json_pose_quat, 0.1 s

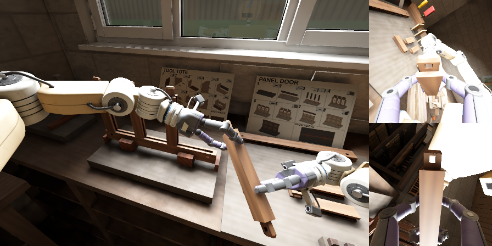R 353 -47 197, -60 80 3, -39 -33 86, 31, tips 0 -24 145, 0 24 146. L 425 18 254, 2 -94 -33, -40 -31 86, 33, tips 0 26 145, 0 -24 146. Base. Head 20 34. Camera 110 31 517, 77 28 -57, 34 -94 0
{"right": {"position": [0.353, -0.047, 0.197], "rotation": [0.039, 0.384, -0.579, -0.718], "gripper": 0.031, "thumb": [0.000, -0.024, 0.145], "index": [0.000, 0.024, 0.146]}, "left": {"position": [0.425, 0.018, 0.254], "rotation": [0.564, 0.800, -0.161, 0.126], "gripper": 0.033, "thumb": [0.000, 0.026, 0.145], "index": [0.000, -0.024, 0.146]}, "base": [0.000, 0.000, 0.000], "head": [0.349, 0.599]}

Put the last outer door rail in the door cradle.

{"right": {"rotation": [0.039, 0.385, -0.579, -0.718], "gripper": 0.017, "thumb": [0.000, -0.007, 0.139], "index": [0.000, -0.002, 0.135]}, "left": {"position": [0.425, 0.017, 0.254], "gripper": 0.016, "thumb": [0.000, -0.008, 0.129], "index": [0.000, 0.021, 0.120]}}
